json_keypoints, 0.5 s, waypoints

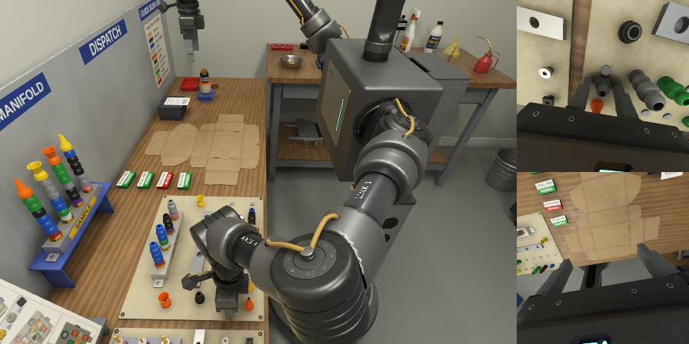R 556 -287 395, 0 0 -100, 0 -100 0, 110. L 420 401 15, 0 0 -100, -5 -100 0, 39. Base. Camera 379 734 726, -4 -76 -65, -100 4 2
{"right": {"points": [556.3, -287.2, 515.2, 556.2, -222.3, 395.2, 556.2, -352.3, 395.3]}, "left": {"points": [420.8, 401.3, 135.5, 418.9, 372.0, 15.5, 421.8, 430.7, 15.5]}, "base": [0.0, 0.0, 0.000]}

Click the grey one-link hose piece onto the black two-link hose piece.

{"right": {"points": [556.3, -287.5, 515.0, 556.2, -222.6, 394.9, 556.1, -352.6, 395.0]}, "left": {"points": [420.7, 401.2, 133.8, 419.6, 382.2, 13.8, 421.4, 419.9, 13.8]}}
